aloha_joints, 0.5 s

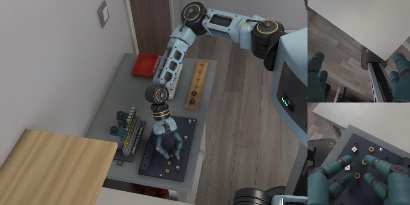R joints 83 69 -114 104 -63 42 -160, 431 -217 46, 6 57 -82, 99 -10 0, 18, tips 19 -17 131, 19 17 131, -19 17 131, -19 -17 131. L joints 151 46 -147 109 -55 75 -52, 442 260 285, 0 0 -100, 0 -100 0, 112, tips 19 66 131, 19 -66 131, -19 -66 131, -19 66 131. Torso joints 778. Base. Camera 628 460 1072, -16 -66 -73, -93 35 -11
[2.627, 0.808, -2.563, 1.896, -0.967, 1.311, -0.915, 1.00, 0.019, 0.066, 0.131, 0.019, -0.066, 0.131, -0.019, -0.066, 0.131, -0.019, 0.066, 0.131, 1.444, 1.203, -1.985, 1.808, -1.101, 0.728, -2.801, 0.16, 0.019, -0.017, 0.131, 0.019, 0.017, 0.131, -0.019, 0.017, 0.131, -0.019, -0.017, 0.131, 0.778, 0.000, 0.000, 0.000]

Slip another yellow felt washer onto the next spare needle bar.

[2.627, 0.808, -2.563, 1.895, -0.967, 1.311, -0.915, 1.00, 0.019, 0.066, 0.131, 0.019, -0.066, 0.131, -0.019, -0.066, 0.131, -0.019, 0.066, 0.131, 1.395, 1.174, -1.986, 1.777, -1.089, 0.697, -2.848, 0.16, 0.019, -0.017, 0.131, 0.019, 0.017, 0.131, -0.019, 0.017, 0.131, -0.019, -0.018, 0.131, 0.778, 0.000, 0.000, 0.000]
